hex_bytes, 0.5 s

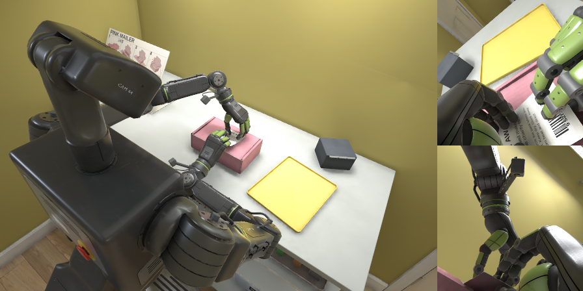R 60 638 747, 55 30 78, 17 -95 24, 17, tips 15 29 125, 24 61 125, 6 61 125, -10 40 66, -21 39 60. L 106 656 802, 1 100 -1, -85 1 52, 26, tips 15 -26 124, 21 -67 125, 4 -66 125, -12 -68 122, -28 -70 109. Base. Camera 1565, 4 67 74, 100 -7 0

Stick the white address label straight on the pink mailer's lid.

7FF7EA788800800800D777F28067FD800800800800800800800800800800800800800800800800800800B1E8008008008008008008087F580C800800800800800800800800800
